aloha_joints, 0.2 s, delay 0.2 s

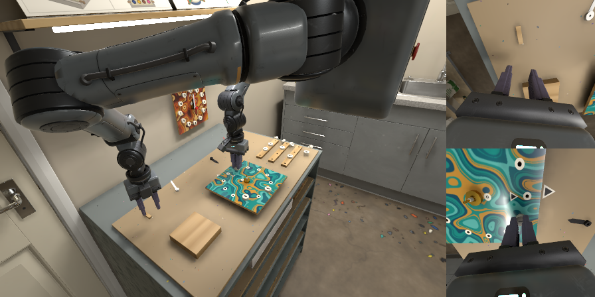R joints 82 9 -127 95 -52 -11 -104, 373 -51 68, 0 -1 -100, 99 15 0, 12. L joints 83 50 -120 93 -55 -6 -69, 451 338 103, 0 0 -100, -36 -93 0, 36. Torso joints 766. Base. Camera -86 584 633, 55 -66 -52, -79 -61 -7
[1.457, 0.872, -2.103, 1.620, -0.954, -0.100, -1.202, 0.39, 1.426, 0.151, -2.225, 1.653, -0.913, -0.192, -1.811, 0.13, 0.766, 0.000, 0.000, 0.000]

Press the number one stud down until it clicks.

[1.460, 0.876, -2.104, 1.624, -0.957, -0.101, -1.203, 0.39, 1.374, 0.148, -2.216, 1.602, -0.907, -0.211, -1.850, 0.13, 0.765, 0.000, 0.000, 0.000]
